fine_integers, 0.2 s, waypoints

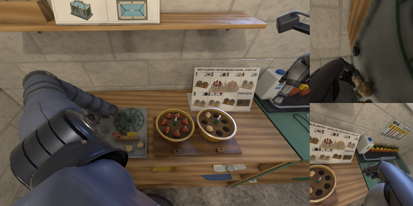R 553 -27 462, 0 0 -100, 100 0 0, 96, tips 15 -12 123, 21 106 124, 4 106 125, -13 107 122, -28 104 102. L 155 646 30, -71 17 -69, -24 -97 0, 30, tips 15 -16 124, 15 -78 125, 6 -44 74, -10 -40 66, -21 -39 60. Base. Head 43 47. Camera 108 55 698, 49 46 -74, 68 -73 0
55311,-2679,46231,22213,22215,-10,9600,1496,-1195,12309,2111,10564,12424,395,10617,12530,-1254,10667,12163,-2815,10435,10223,15520,64633,3011,-27821,3378,12025,3046,1514,-1559,12443,1520,-7836,12525,604,-4375,7390,-957,-4022,6640,-2133,-3916,5951,0,0,0,7529,8255

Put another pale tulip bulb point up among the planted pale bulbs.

55315,-2712,46229,22214,22215,-6,9600,1493,-1193,12310,2112,10562,12425,393,10616,12531,-1256,10666,12164,-2816,10434,10224,15563,64665,2663,-27808,3388,12010,3062,1528,-1531,12443,1517,-7827,12589,652,-4339,7391,-964,-3991,6619,-2130,-3867,5952,0,3,0,7491,8252
